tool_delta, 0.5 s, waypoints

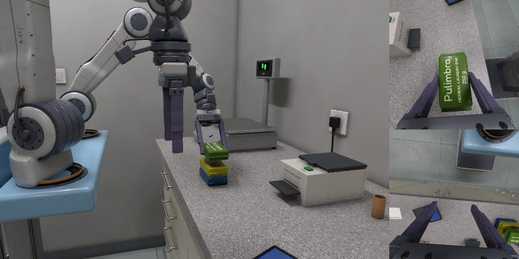R -41 122 493, 0 100 0, -25 0 97, 80. L 62 249 861, 13 84 -52, -97 0 -25, 65. Camera 353, 0 20 98, 100 0 0

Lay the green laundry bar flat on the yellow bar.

R500500500 L490501515501500500494
